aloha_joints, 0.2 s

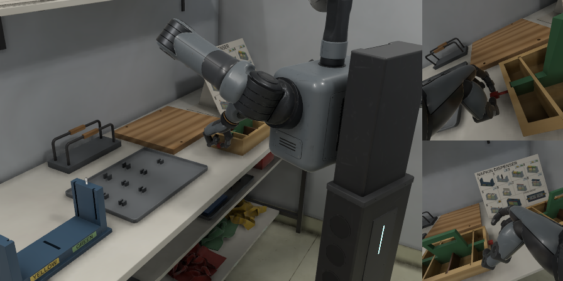R joints -9 71 1 98 -64 39 -172, 538 -309 144, 12 76 -63, 99 -15 0, 39, tips 17 9 116, 27 84 117, 6 44 75, -13 40 66. L joints 108 38 -114 111 -119 64 -38, 484 25 34, 8 -20 -98, -86 -51 3, 3, tips 17 -31 108, 25 -57 109, 6 -45 63, -14 -42 57. Torso joints 603. Base. Camera -656 914 708, 73 -55 -41, -60 -80 1
[1.885, 0.664, -1.995, 1.941, -2.086, 1.115, -0.664, 0.03, 0.017, -0.031, 0.108, 0.025, -0.057, 0.109, 0.006, -0.045, 0.063, -0.014, -0.042, 0.057, -0.152, 1.239, 0.012, 1.718, -1.113, 0.685, -3.006, 0.40, 0.017, 0.009, 0.116, 0.027, 0.084, 0.117, 0.006, 0.044, 0.075, -0.013, 0.040, 0.066, 0.603, 0.000, 0.000, 0.000]

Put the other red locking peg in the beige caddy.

[1.882, 0.654, -1.989, 1.929, -2.081, 1.116, -0.667, 0.00, 0.018, -0.037, 0.106, 0.024, -0.051, 0.106, 0.006, -0.045, 0.063, -0.013, -0.043, 0.057, -0.152, 1.240, 0.012, 1.718, -1.113, 0.685, -3.006, 0.40, 0.017, 0.009, 0.116, 0.027, 0.084, 0.117, 0.006, 0.044, 0.074, -0.013, 0.040, 0.066, 0.603, 0.000, 0.000, 0.000]
